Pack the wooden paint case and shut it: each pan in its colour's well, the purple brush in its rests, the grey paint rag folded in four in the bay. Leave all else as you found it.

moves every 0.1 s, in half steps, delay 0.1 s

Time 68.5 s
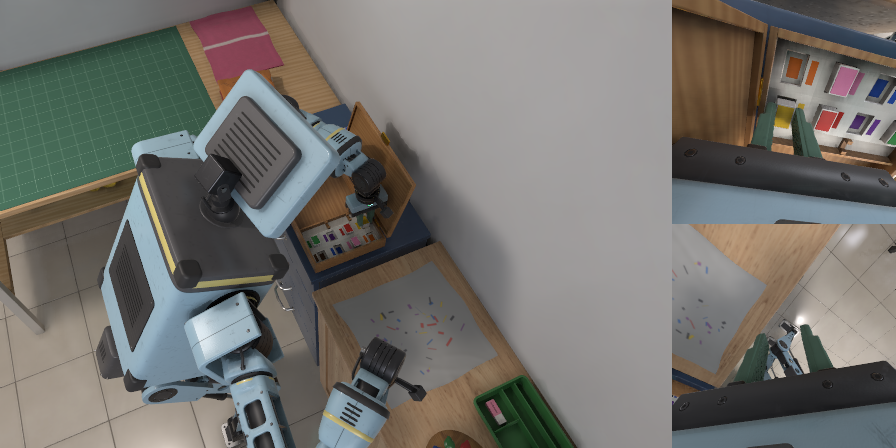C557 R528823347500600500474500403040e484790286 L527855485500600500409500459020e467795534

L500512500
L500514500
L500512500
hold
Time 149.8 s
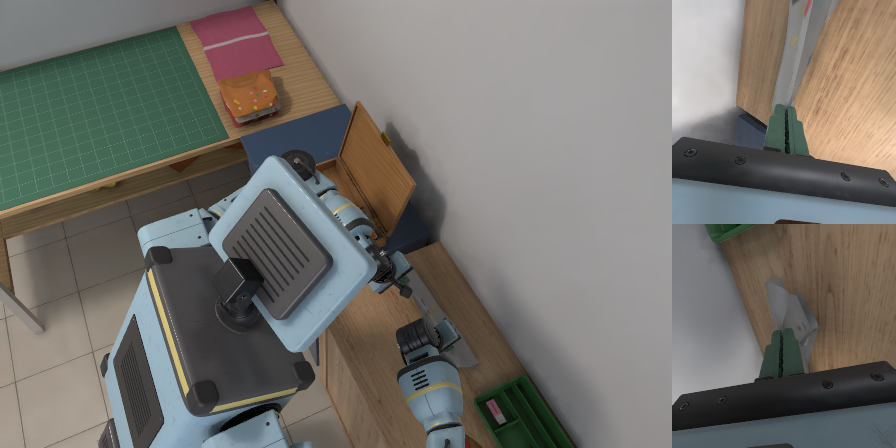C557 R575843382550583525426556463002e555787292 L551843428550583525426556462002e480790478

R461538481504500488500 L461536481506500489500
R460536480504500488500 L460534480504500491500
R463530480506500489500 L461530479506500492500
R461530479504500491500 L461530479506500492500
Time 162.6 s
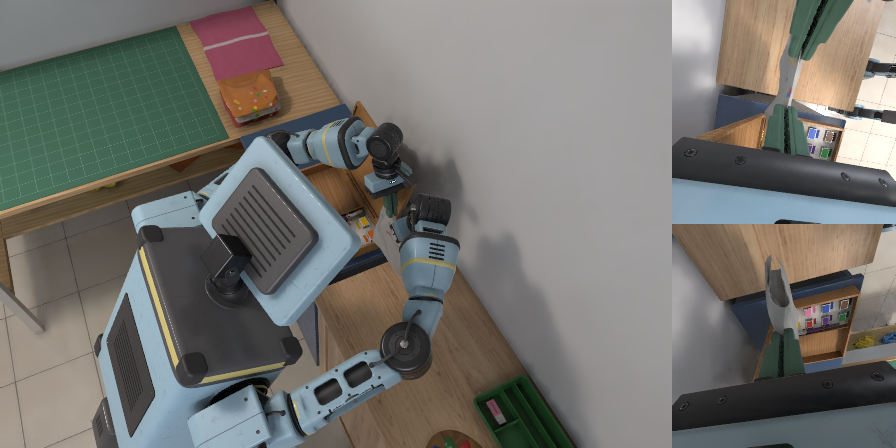C557 R548807444486594532409500459003e539768353 L541807459514594469409500459003e467790498

B498532500
B498534500
B497535500
B497537501
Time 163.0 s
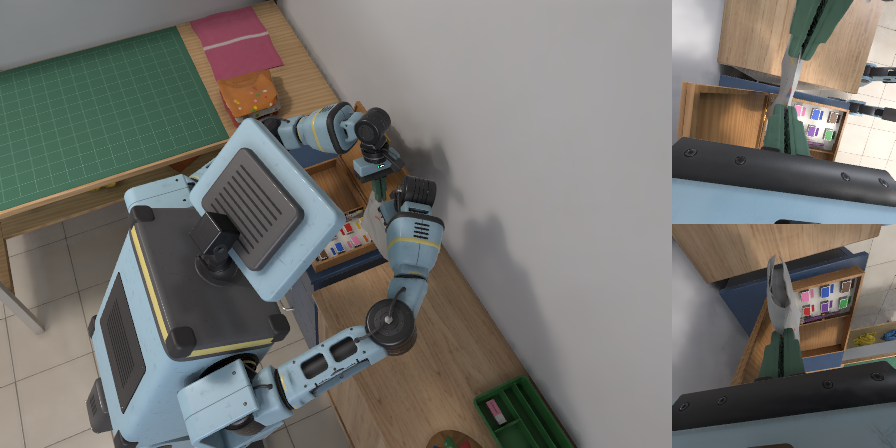C557 R541807457486594532409500459003e532768365 L534807472514594469409500459003e460790510

B497538501
B497538500
B498538500
R502502497 B498538500
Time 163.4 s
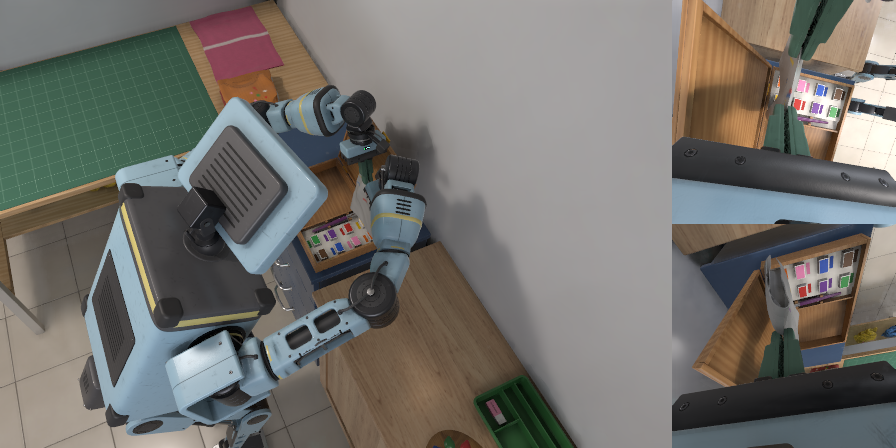C557 R533807472486594532409500459003e524768380 L526807487514594469409500459003e451790525

B497538500
B497537500
B498536501
B498535501
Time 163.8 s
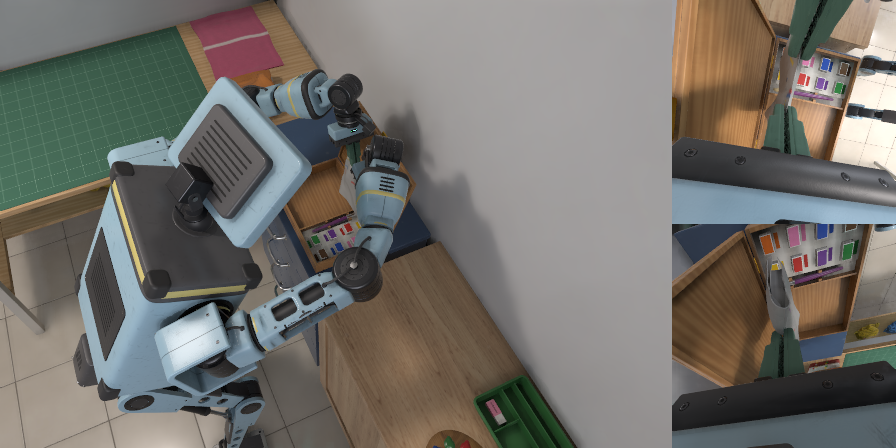C557 R525807487486594532409500459003e516768395 L518807502514594469409500459003e443790540

B498533500
B498530500
B498528500
B498526500
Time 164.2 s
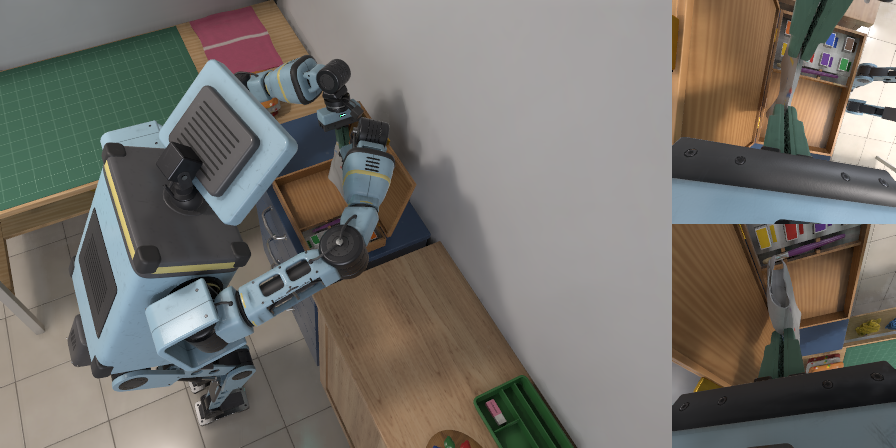C557 R518807500486594532409500458003e509768408 L511807515515594469409500459003e436790553

B498524500
B498521501
B499519501
B499516500
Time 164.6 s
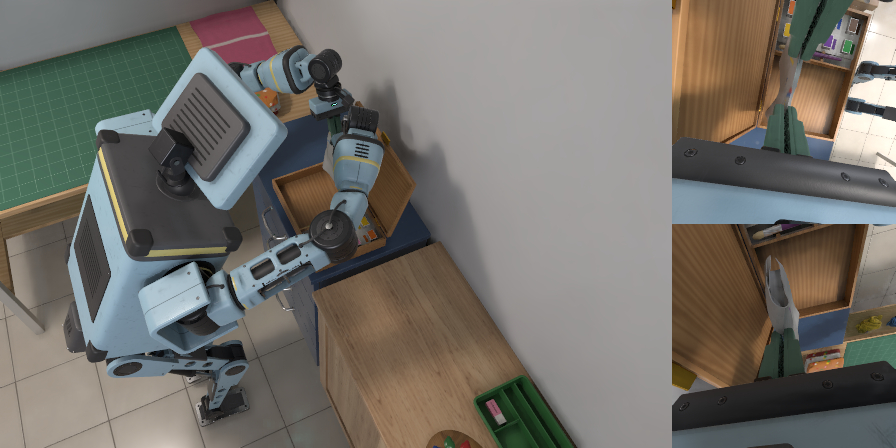C557 R512807510486594532409500458003e504768418 L506807525515594469409500459003e431790562

B499512500
B499508500
B500505500
hold
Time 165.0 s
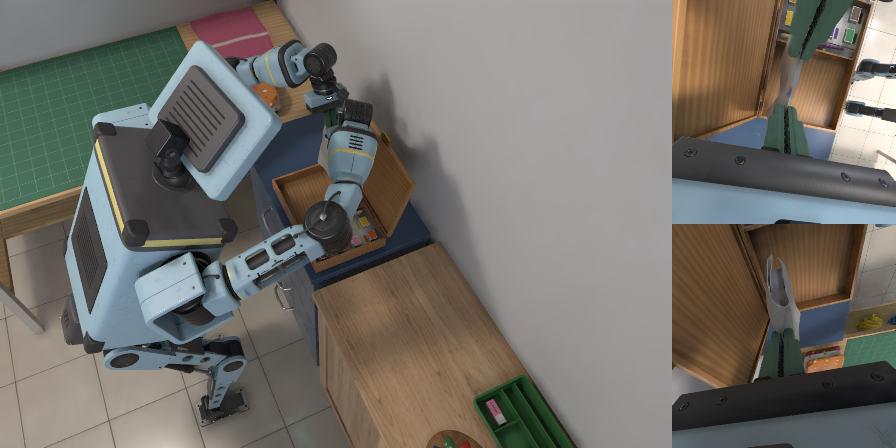C557 R509807515485594532409500458003e501768423 L503807530515594469409500459003e428790567

hold
hold
hold
hold
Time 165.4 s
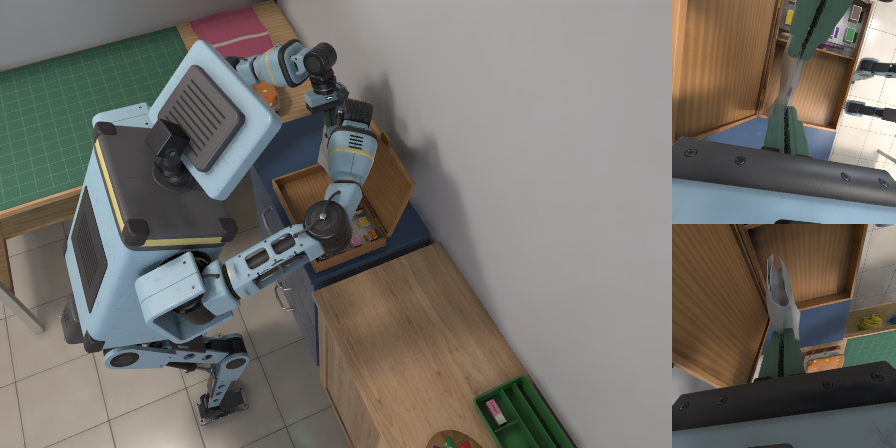C557 R509807515485594532409500458003e501768423 L503807530515594469409500459003e428790568

hold
hold
hold
R500500500500500500500 L500500500500500500500
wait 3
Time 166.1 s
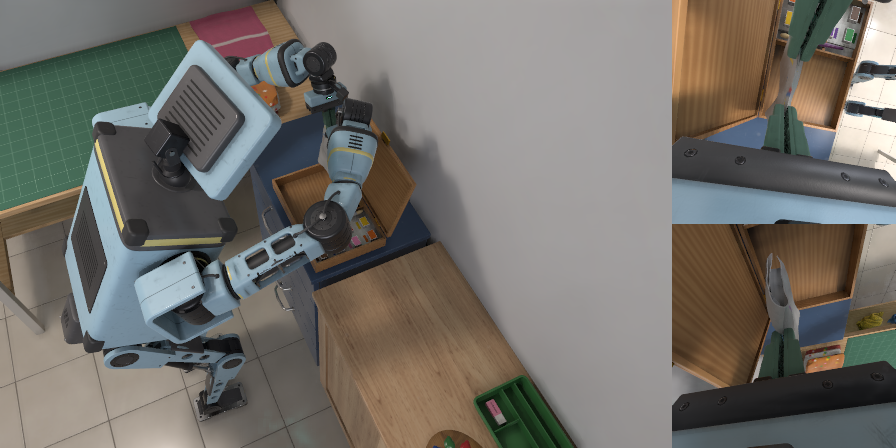C557 R509807515485594532409500459003e501768423 L503807530515594468409500459003e428790568

hold
hold
hold
R506522499503500492500 L504522501505500494500
R513546500506500485500 L512546501508500486500
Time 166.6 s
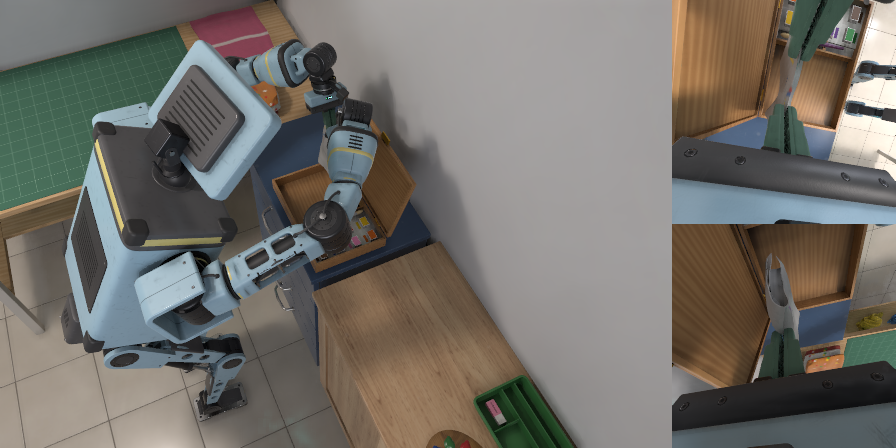C557 R509807515485594532409500458003e501768423 L503807530515594469409500459003e428790568

R517562500509500482500 L516564502509500482500
R518568499508500479500 L513570502508500479500
R510570497508500479500 L507570500510500480500
R502562494509500482500 L501562498509500482500
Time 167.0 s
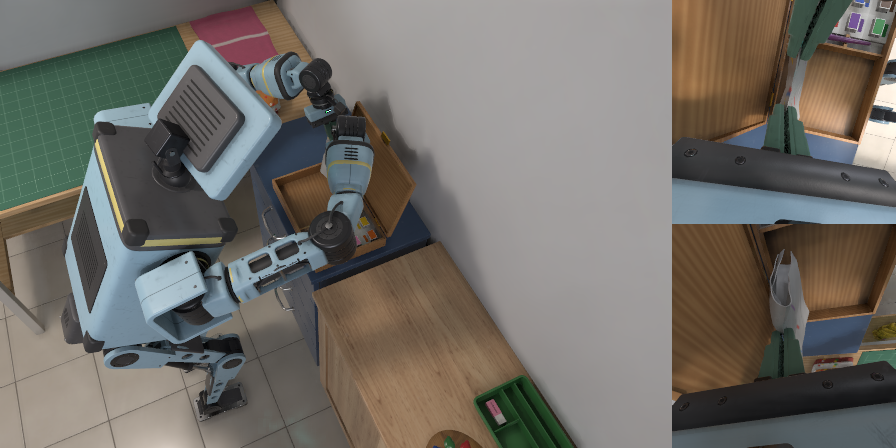C557 R512820515498593537410514459003e504773418 L506820530527593474410515459003e424798571

R493558490506500485500 L491558496506500485500
R484554488505500486500 L480556493507500488500e461528518
R475552486505500486500 L471552488508500486500
R470548483505500486500 L465548486508498486500
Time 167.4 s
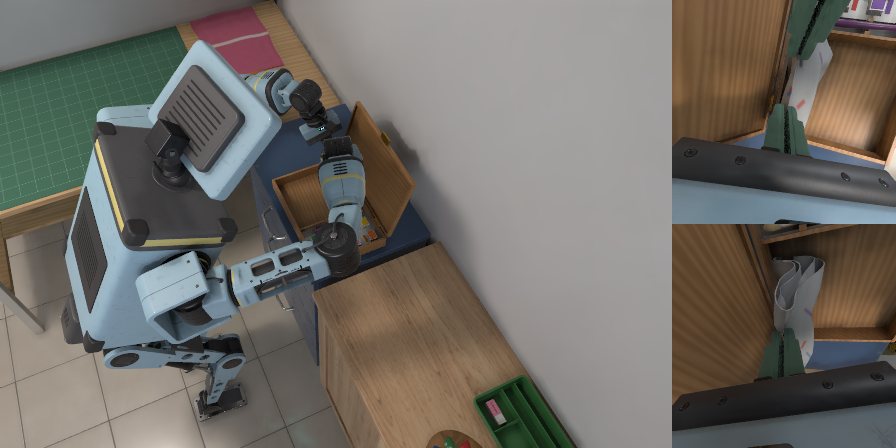C557 R511833514509590542413527460003e506777414 L504833529538590479412527460003e417806574

R464544481506502485500 L461544486508498486500
R461540478506502485500e503500490 L459540484508500486500
R458538479505500486500e501498496 L458538483507500488500
R458534479504500488500e501508498 L456534482504500488500
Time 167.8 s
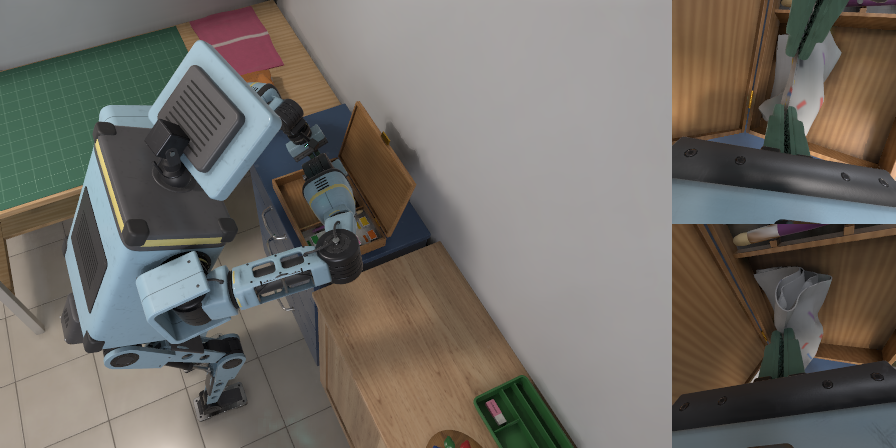C557 R503843510519586547416539462003e507779411 L496843525547587484416539462003e407812577

R458532476504500488500e502514497 L456530482506500489500
R460528477504500491500 L458526483507500490500
R461524478504502491500 L459524482504500491500
R461524478502502491500 L457524480503500492500
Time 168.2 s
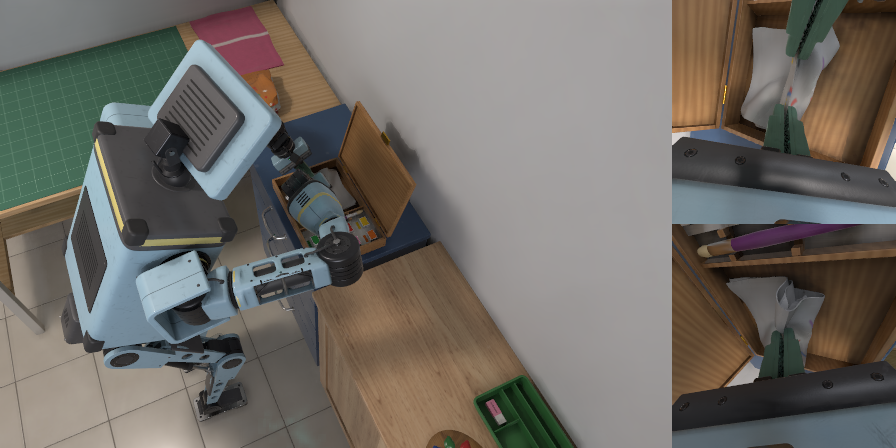C557 R493850506525583550420547463003e508781410 L486850521555583488420547463003e399816579

R462520481502500491500 L459522484505500494500
R468518483502500494500 L465518486504500495500
R481510488 L480510493502498497500
L493502500
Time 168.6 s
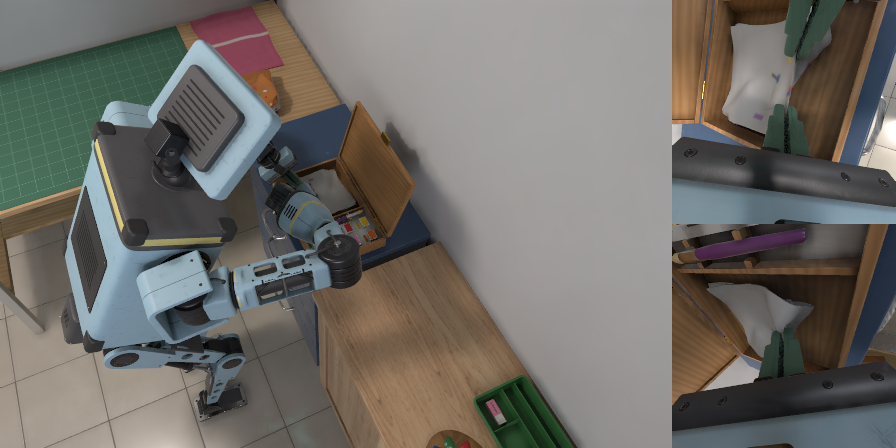C557 R485855502530580552423552464003e508786411 L478855517559580489422552465003e393819579

hold
L500500503500500500500
hold
hold
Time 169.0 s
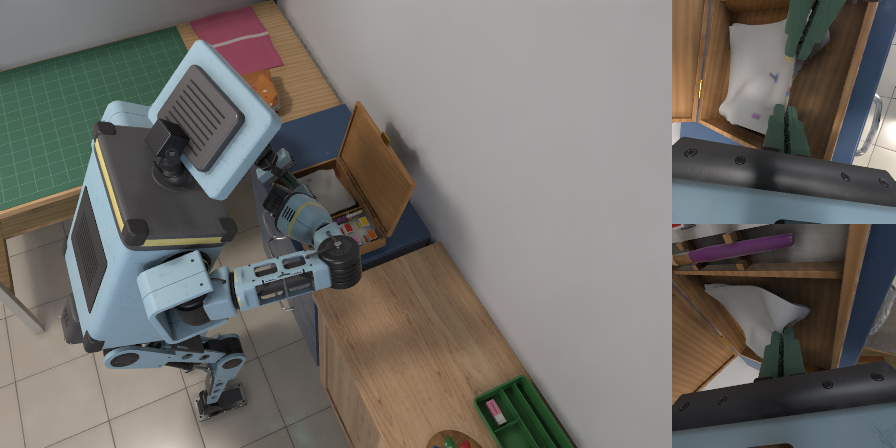C557 R484855501530580552423552464003e508786411 L477855516560580489423553464003e392819579

R501500498501500498515 L500500503500500500515
hold
hold
hold
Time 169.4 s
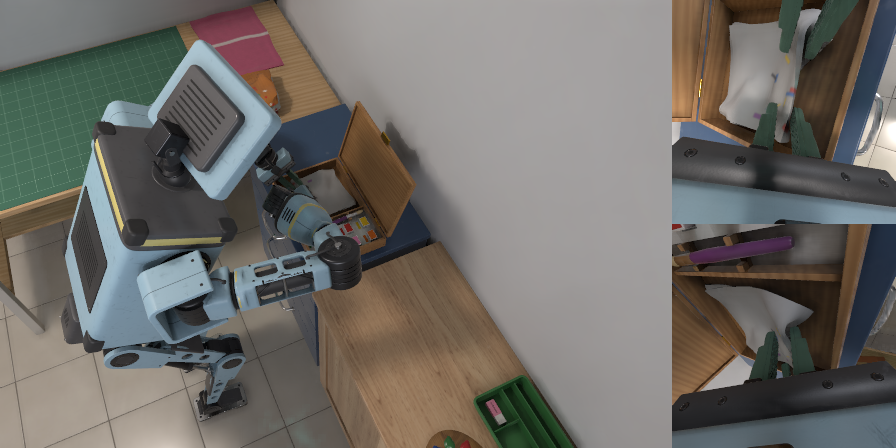C557 R484855501531579553423553465018e508786411 L477855517560580489423553464018e392819579

R499498502499500502500
R493486500495500506500e499480502
R486472495493500512500e498466499 L498498499
R484460491491500518500 L492486497497500508500
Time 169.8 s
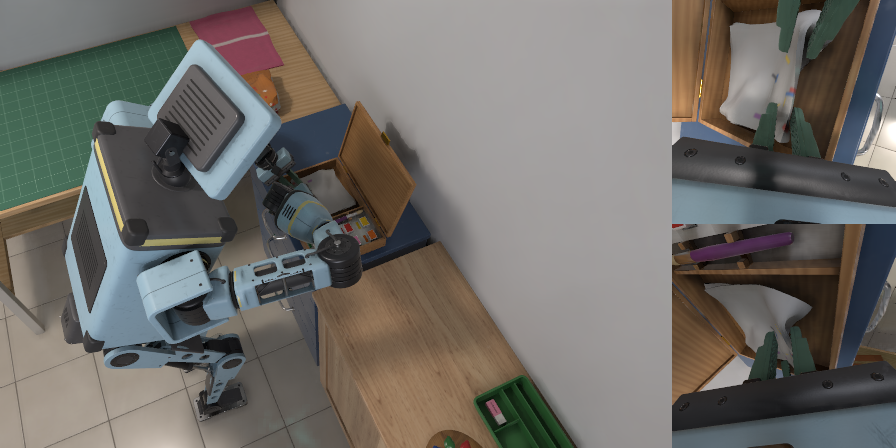C557 R483853501528582551421550463018e508785411 L477855517560579489423553464018e392819579

R485456484489500522500 L486470495494500515500
R495458466487500518500 L486456492493500520500
R508466443485498514500 L488450489493498520500
R522474424484496511500 L508438486497496518500
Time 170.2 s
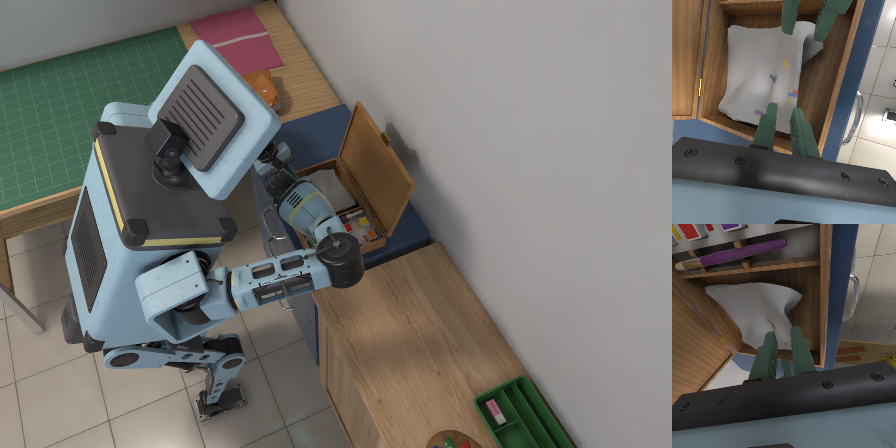C557 R481844495516589543415535460018e508777407 L474848515550585486418542462018e395816580

R532478414482496507500 L529426484502496514500
R536482409481496506500e500474420 L548422483507496510500e590452477
R537484408481498506500e496476419 L558422486511496508500
R537482408484498505500e491484418 L560422487514494505500
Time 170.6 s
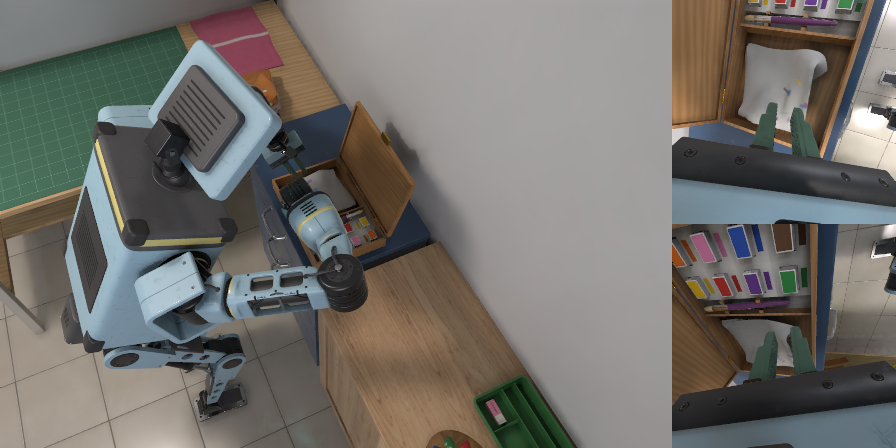C557 R488839476510594531415524453018e509771390 L482832512542590490415535461018e410808577

R538482409482498504500 L561422486513494502500
R537482408481498506500 L561422486512494504500
R537482408481498506500 L561422488512494504500
R538482409482498504500e479496432 L561424488512496504500e549416454
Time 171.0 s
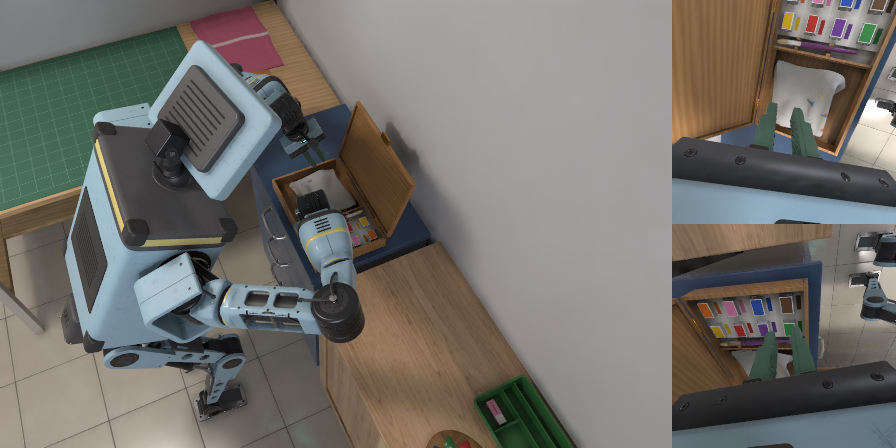C557 R496835455505598519415514449018e507769372 L495814509539592500415536460018e428795567

R537482410482500504500e478494436 L563426490512496504500e544412451
R536482412482500504500e476496442 L566426492512496504500e539418442
R534484418484500505500e477498450 L571436496512496504500e534422438
R526486435486500505500e482502461 L580444507509496502500e535440436
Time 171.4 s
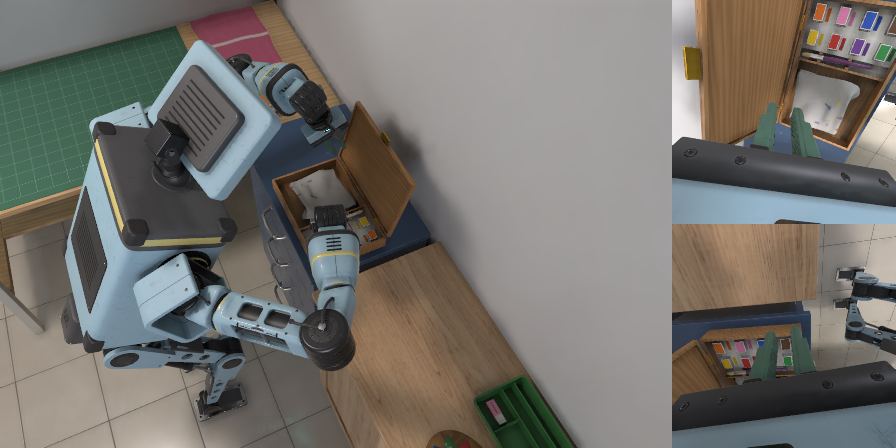C557 R504831436502600506415505447018e502768357 L509798507535593510415536461018e439777556

R519490454489500502500 L587456518507496500500e533460432
R510496477 L588480529e528476439
L582498534503500500500
L564506531
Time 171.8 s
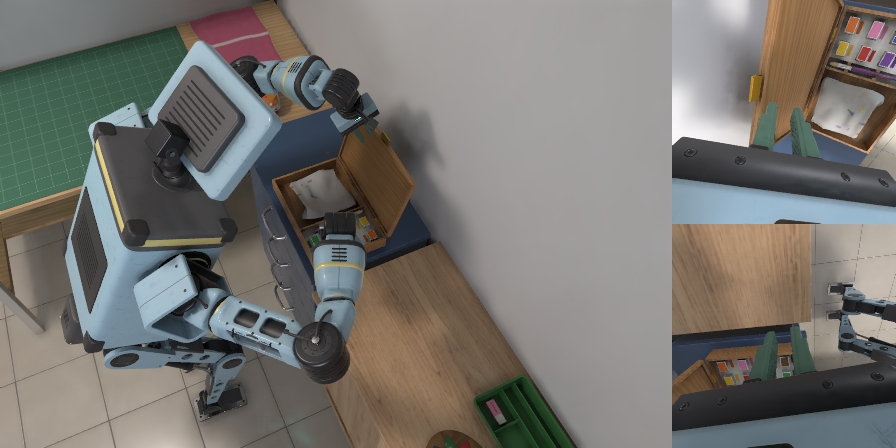C557 R507829427500600500415500447018e499769351 L528790511533593515416537461018e446767541

L548508523
L525506514
hold
hold
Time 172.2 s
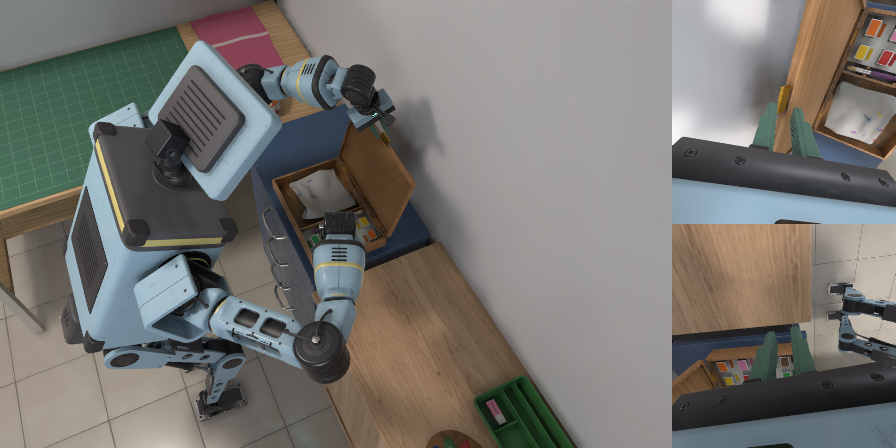C557 R507829427500600500415500447018e499769351 L537791515533593516415537461018e450766532

hold
hold
hold
R496504515500492500512
R491506528500482500500
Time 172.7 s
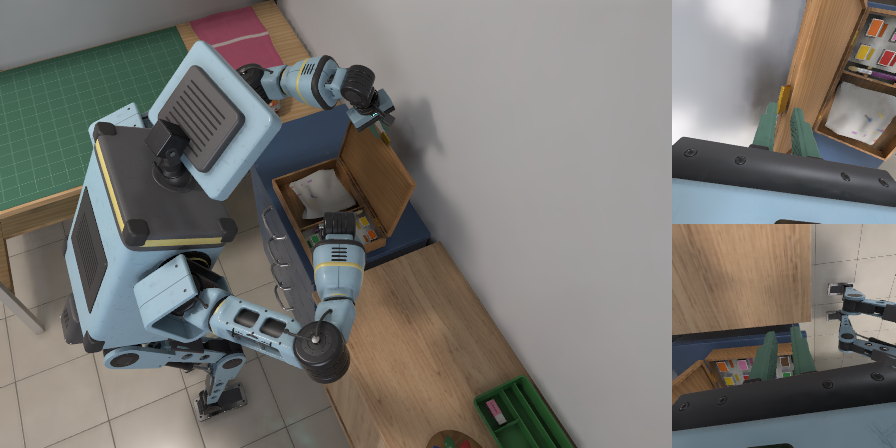C557 R507829427500600500415500447018e499769351 L537791515534593516416537461018e450766533

R486510545500474500500
R482512554500468500500
R481514558500466500500
R483514560500464500500e519492562
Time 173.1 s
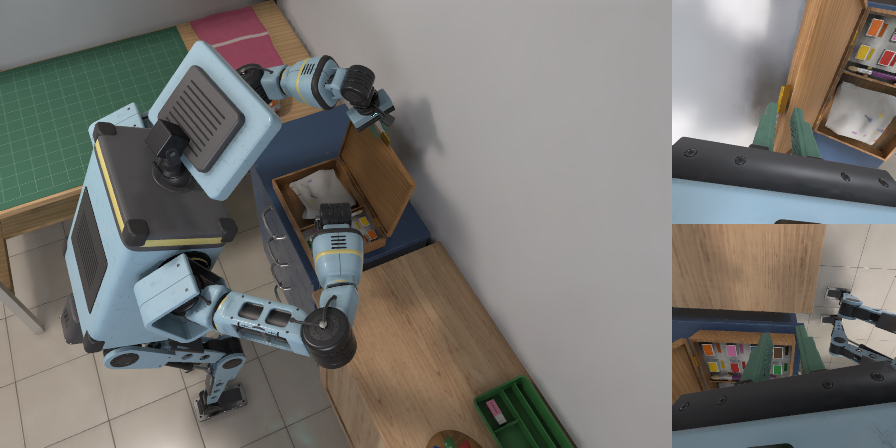C557 R504831436500600500426500432030e503768360 L537791515534593516416537461018e450766533

R480514560500464500500
R480512560500464500500
R480514560500464500500
R480514560501466498500
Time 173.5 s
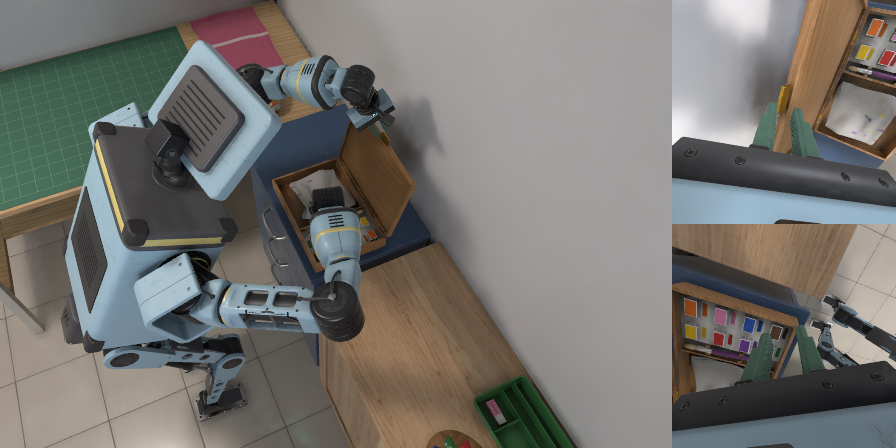C557 R500834450500600499448499415030e507768374 L536791515534593516416537461018e450766533

R480514560501464498500
R480514560502464501500e504504561
R480514560502466501500
R480514560500464500500
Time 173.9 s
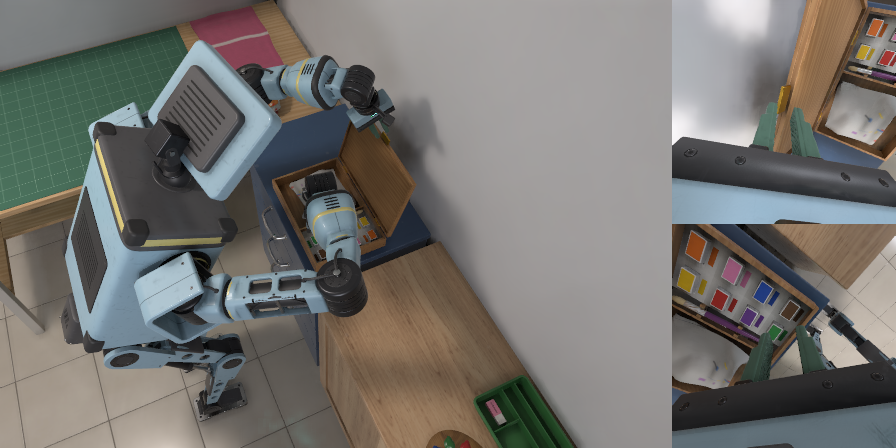C557 R496837463500600500473500404030e508769388 L537791515534593516416537461018e450766533

R481514558500464500500
R481512558500464500500
R480514560501464498500
R480514563501466498500
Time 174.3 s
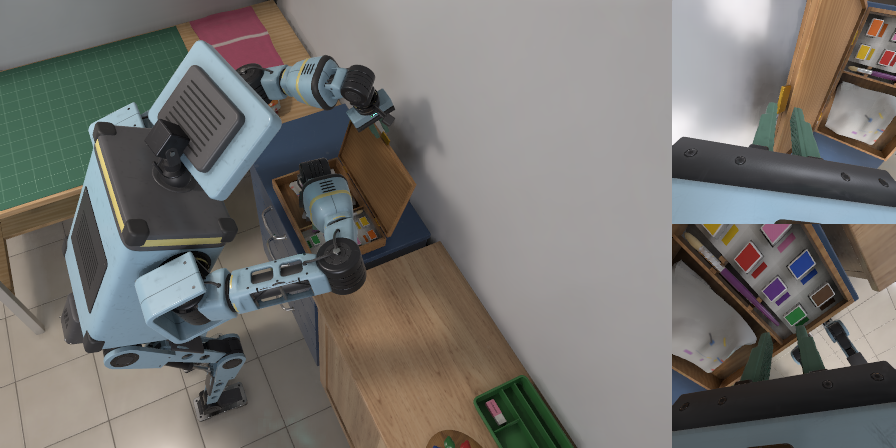C557 R491840476499600499501499400030e508772402 L537791515534593516416537461018e450766533

R480514560500466500500
R481514558500466500500e484510558
R483518552500468500500e483510552
R485526544500472500500
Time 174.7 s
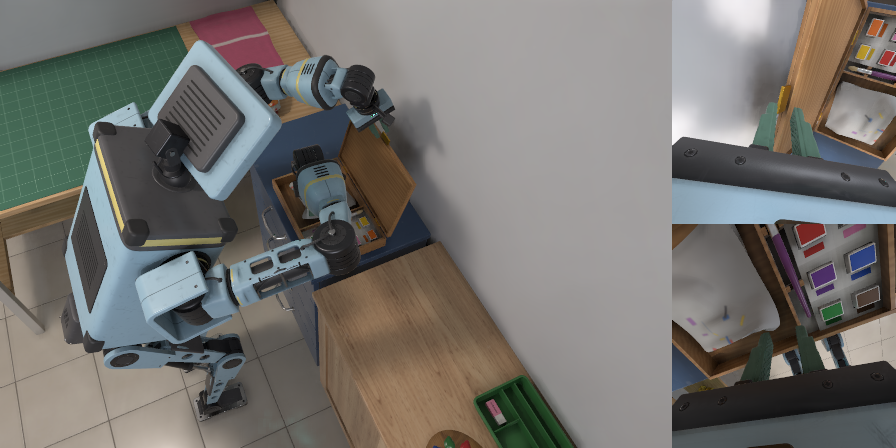C557 R487844490500600500527500404030e505775416 L537791515534593516416537461018e450766533

R491532528501482498500
R496534515503492500500
R499522504
R499508502500500500500
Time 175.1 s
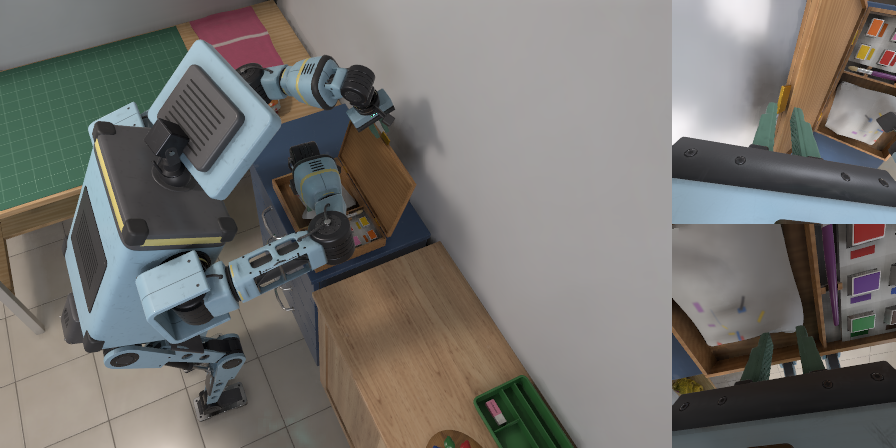C557 R485850497500600500541500409030e503779423 L537791515534593516416537461018e450766533

hold
hold
R501504498
R501522498
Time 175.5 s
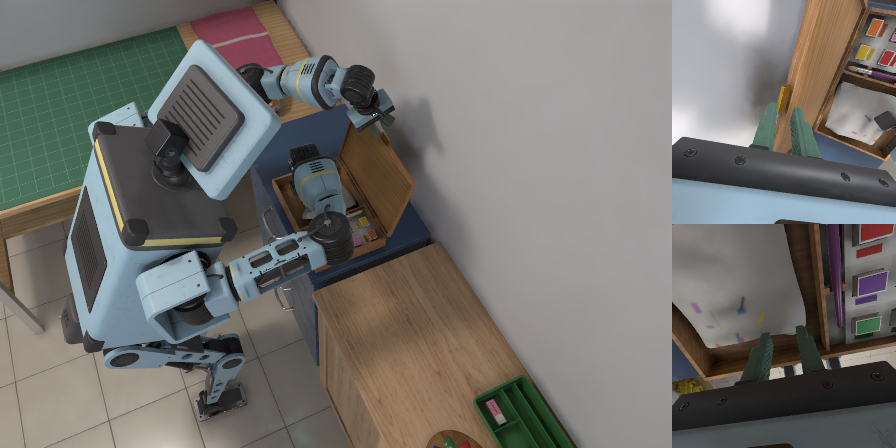C557 R485851497500600500541500409030e503780424 L536791515534593516416537461018e450766533

R500542500
R500544500
R500534500
R500520500
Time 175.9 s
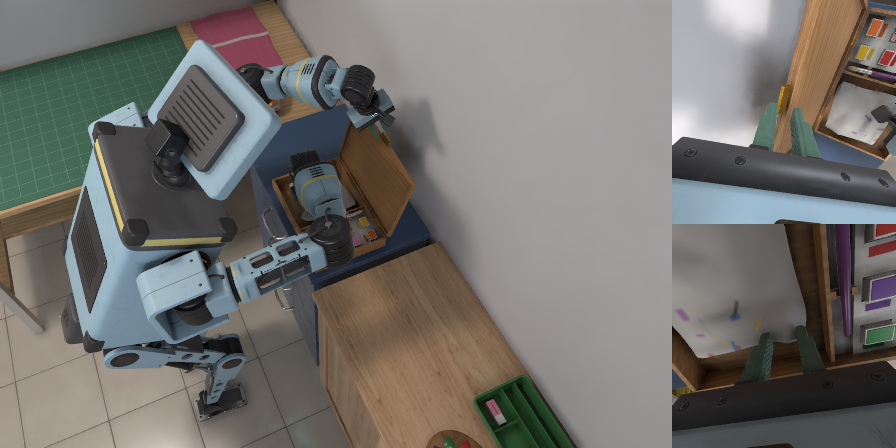C557 R485858497500600500541500409030e503784424 L537791515534593516416537461018e450766533

R500508500
R500504500
R500506500
hold
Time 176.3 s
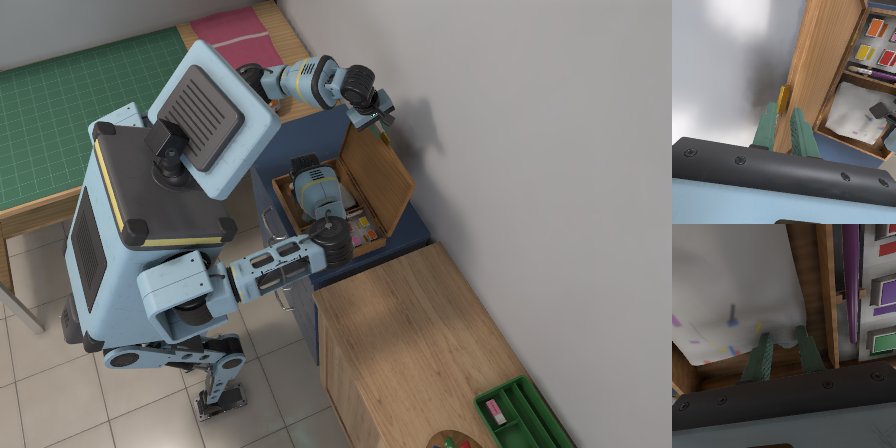C557 R485861497500600500541500409030e503786425 L536791515534593516416537461018e450766533

hold
hold
R500502500
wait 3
R500502500
hold
R500504500
hold
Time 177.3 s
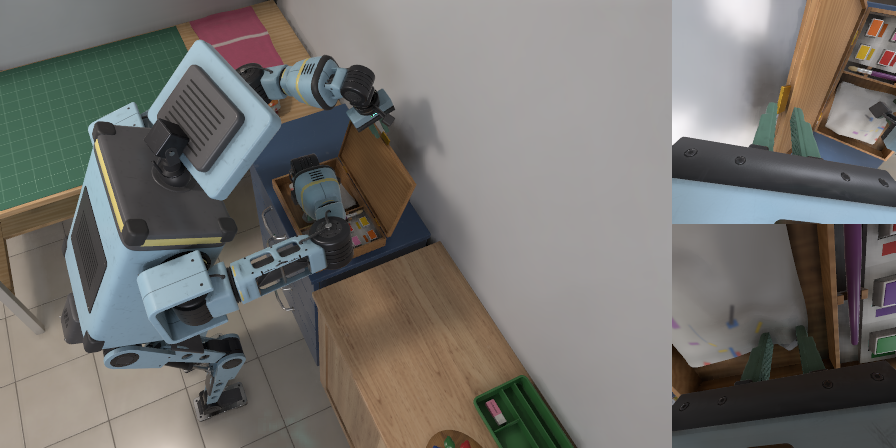C557 R485862497500600500541500409030e503786425 L536791515534593516416537461018e450766533

hold
R502502501500500500516
R501502498
R501502496
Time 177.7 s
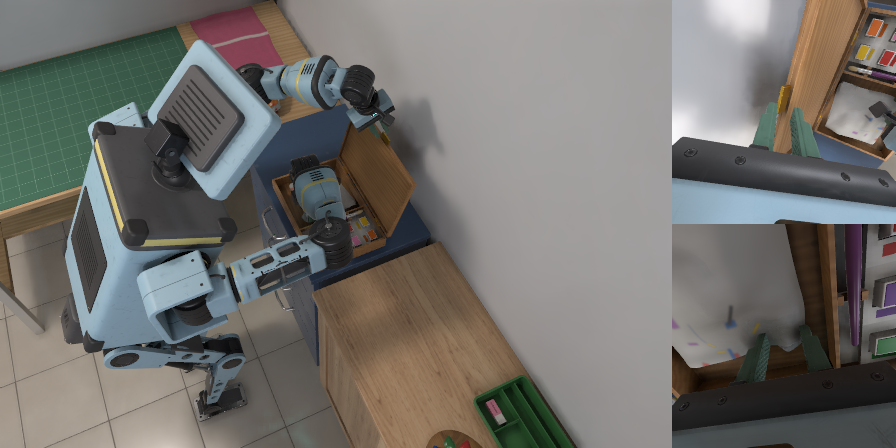C557 R485862497500600500541500409045e503786425 L536791515534593516416537461018e450766533

R500502493
R502502491
R500502493
R501502496
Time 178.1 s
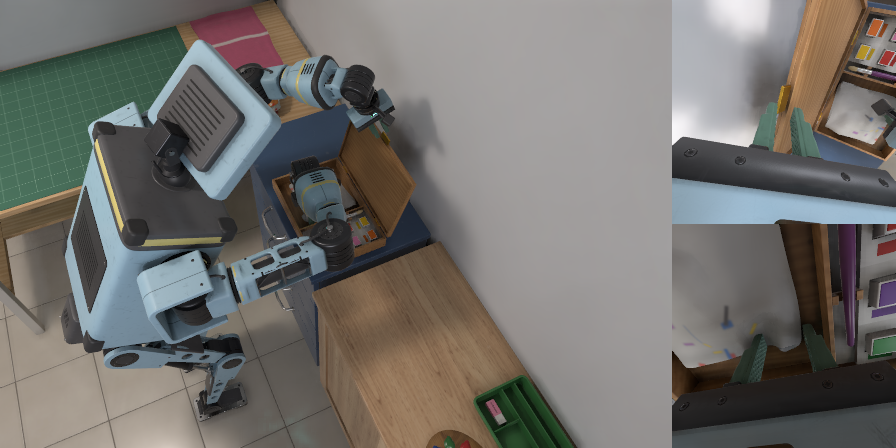C557 R485862495500600500541500409046e503786423 L536791515534593516416537461018e450766533

hold
hold
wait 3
R500476500
R501452498
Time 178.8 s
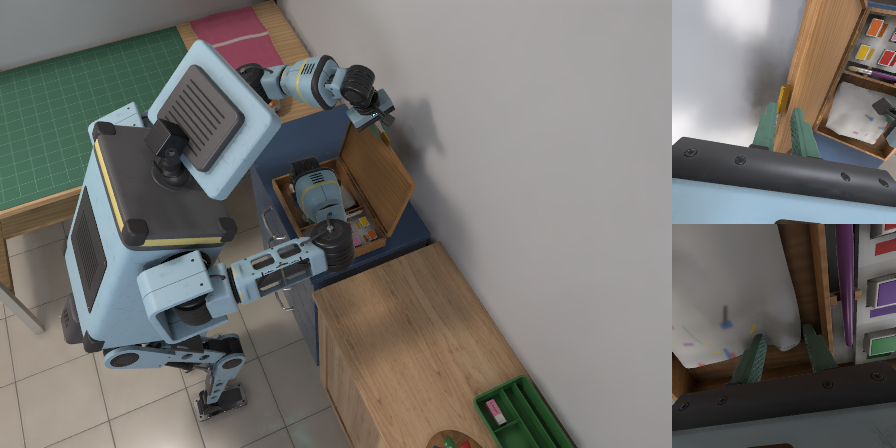C557 R485862495500600500541500409046e504786423 L536791515534593516416537461018e450766533

R501434496
R504430485
R513438460
R523450430
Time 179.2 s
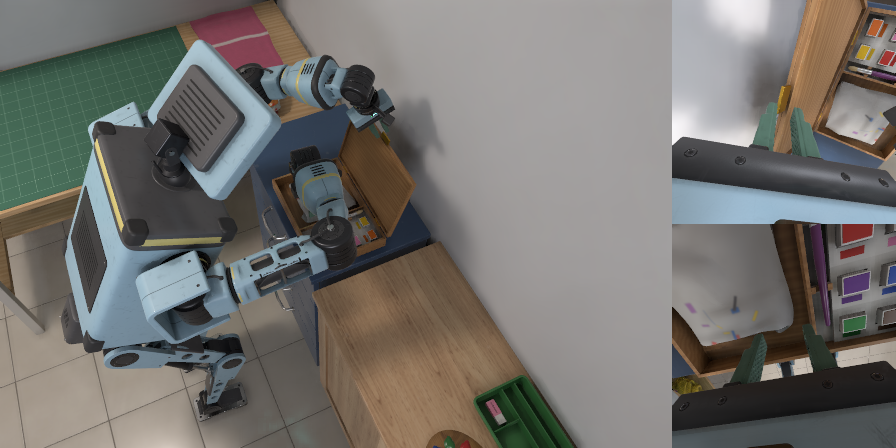C557 R486848492500600500541500409046e504779420 L536791515534593516416537461018e450766533

R529464412 L501500498
R529474404e516478402 Le501500498
R530478403e510480400
R532478401e504488398
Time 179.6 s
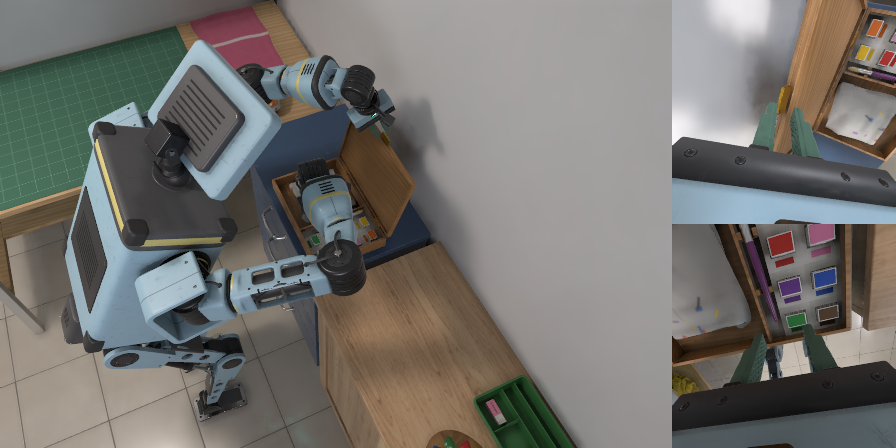C557 R492840473500600500541500409046e509774401 L537791515534593516416537461018e450766533

R532478401e497490398
R532478401
R532478401
R530478403
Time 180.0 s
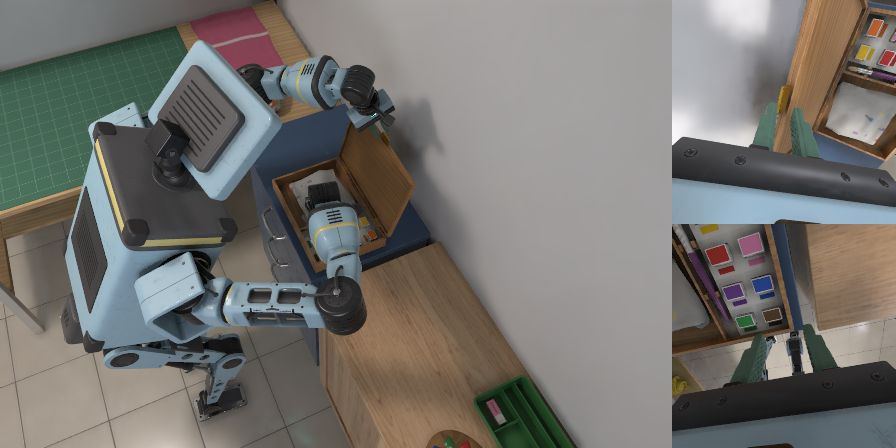C557 R499835451500600501541501409046e508772377 L537791515534593516416537461018e450767533

R531478406
R530480410e466500415
R523484430
R514488451
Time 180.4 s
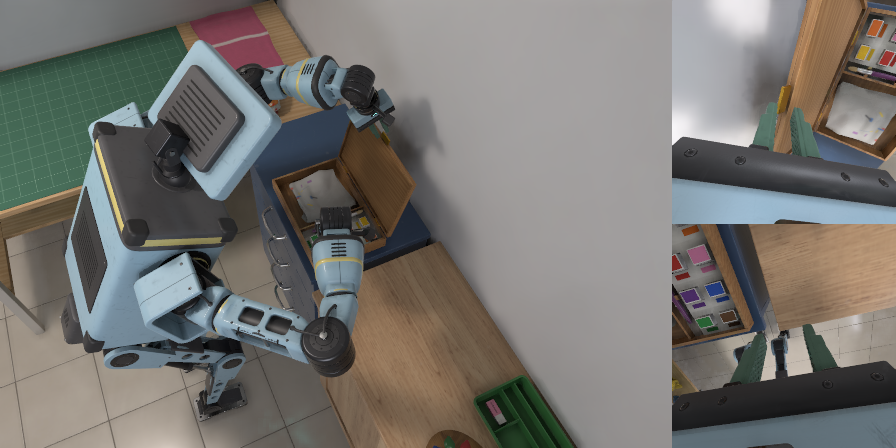C557 R506830430500600500541501409046e502772355 L537791515534593516416537461018e450766533

R509494474
hold
hold
hold
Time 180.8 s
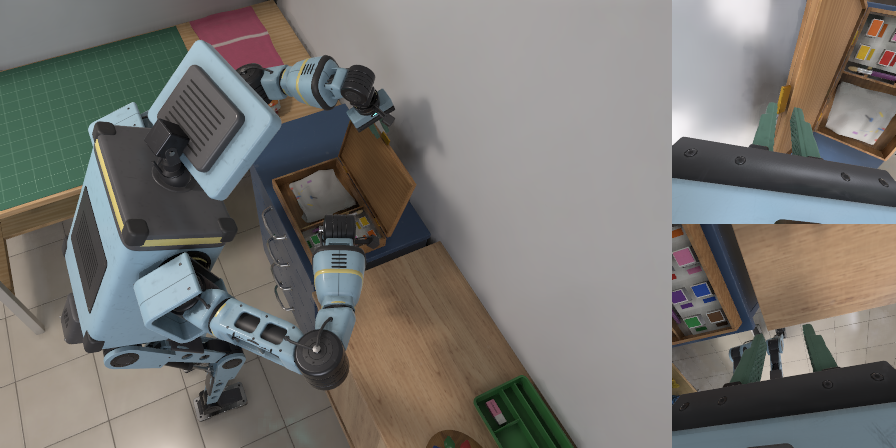C557 R507829425500600500541500409046e499773349 L537791515534593516416537461018e450766533

L500500500500500500524
hold
hold
hold
